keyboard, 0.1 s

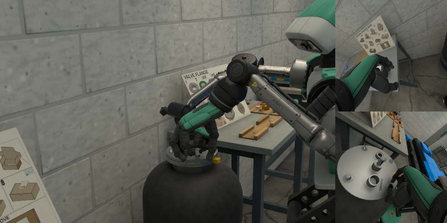R 96 532 1362, -1 100 1, 76 0 65, 11, tips 17 28 106, 18 64 109, 7 45 63, -10 42 56, -22 42 51. L 57 336 863, 1 100 1, 98 -1 -18, 44, tips 15 -17 125, 24 -76 125, 6 -77 125, -10 -40 66, -22 -39 60. Base. Camera 567, -1 26 97, 100 3 0

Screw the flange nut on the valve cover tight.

R> q10 z2 middle 0 0 2 ring -1 1 3 little 0 -1 4 L> x1
